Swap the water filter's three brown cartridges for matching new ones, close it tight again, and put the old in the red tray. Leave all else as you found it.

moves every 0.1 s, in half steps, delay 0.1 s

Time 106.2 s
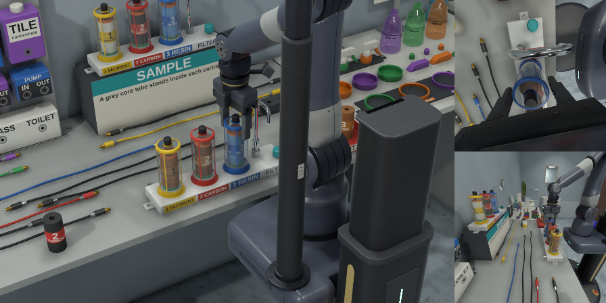C535 R498755632500600500571500430067e540643580

R502498501500430500460
R500500500502462501460
R500500500502488501460
R500500500500498500460
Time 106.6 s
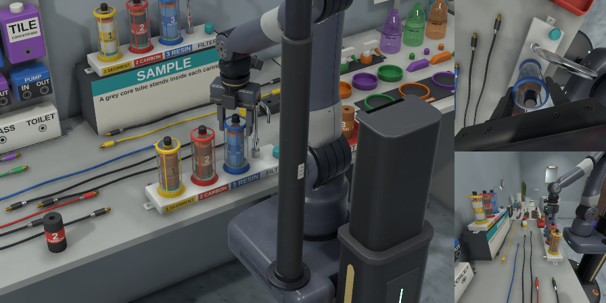C535 R498755632500600500594500465057e540643580

R500500500500506500490
R500500500500530500490
R500500500500556500490
R500500500500584500500
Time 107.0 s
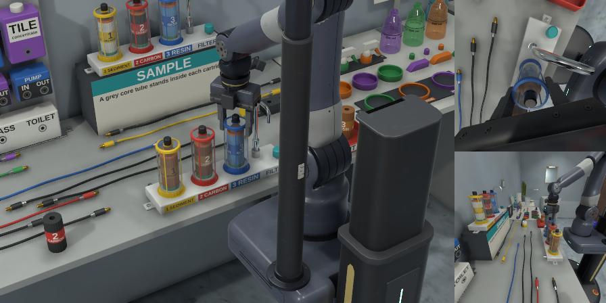C535 R498755632500600500588500452057e540643580

R500500500500602500500
R500500500500610500500
R499500502500612500500
R499500502500614500500
